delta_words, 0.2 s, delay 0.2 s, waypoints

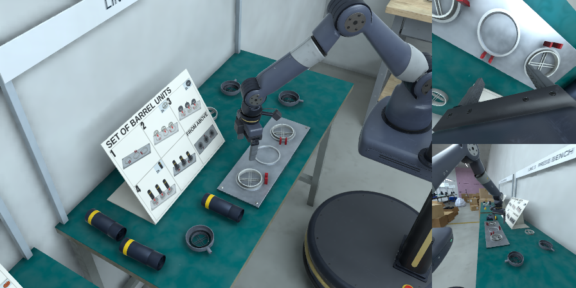R 91 997 1032, -5 100 0, 32 2 -95, 95. Base. Camera 1069, -1 69 72, 100 1 0

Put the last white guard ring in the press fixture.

R left 9 up 4 away 50 cw 4 tipleft 2
